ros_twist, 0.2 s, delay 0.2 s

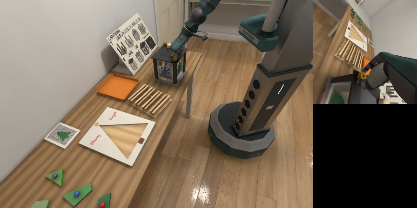R 40 615 1013, 25 10 -96, -36 93 1, 11, tips 15 29 124, 16 64 125, 6 45 63. Base. Camera -773 846 1567, 67 -7 -74, -21 -97 -9

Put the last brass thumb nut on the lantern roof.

twist: {linear: {x: 0.001, y: 0.000, z: -0.007}, angular: {x: -0.03, y: 0.11, z: -0.13}}
gripper: {position: 0.000}
thumb: {thumb_x: 0.000, thumb_y: 0.000, thumb_z: 0.000}
index: {index_x: 0.000, index_y: 0.000, index_z: 0.000}
middle: {middle_x: 0.000, middle_y: 0.000, middle_z: 0.000}
cmd_vel: {linear: {x: 0.000, y: 0.000}, angular: {z: 0.00}}
